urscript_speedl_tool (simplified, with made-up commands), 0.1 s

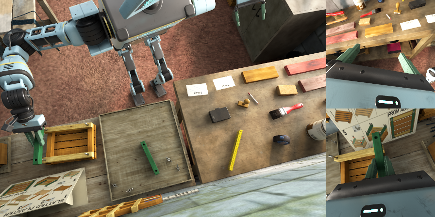R -503 829 128, 11 72 -68, -99 1 -14, 21. L 484 781 766, 26 58 -78, -92 39 -2, 110. Base. Camera 964, 3 94 33, 100 -3 0

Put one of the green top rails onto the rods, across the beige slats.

right: speedl(in_tool([-0.020, -0.001, 0.023, 0.00, 0.00, 0.00]), a=5)
right: rq_move(255)
left: speedl(in_tool([0.000, 0.000, 0.000, 0.00, 0.00, 0.00]), a=5)
left: rq_move(0)
set_base([0.000, 0.000, 0.00])
